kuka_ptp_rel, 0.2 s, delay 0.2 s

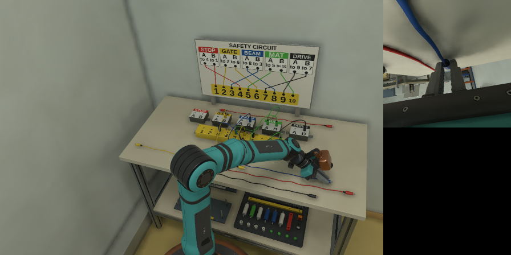R joints 29 0 124 -64 48 103, 519 -428 20, -1 -77 -64, 100 -1 0, 13. Base. Camera -440 -353 1150, 66 38 -66, 39 -91 -14

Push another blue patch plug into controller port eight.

PTP_REL {A1 -1.11, A2 -1.58, A3 -1.23, A4 2.10, A5 2.23, A6 -2.52}
GRIP(0.1)
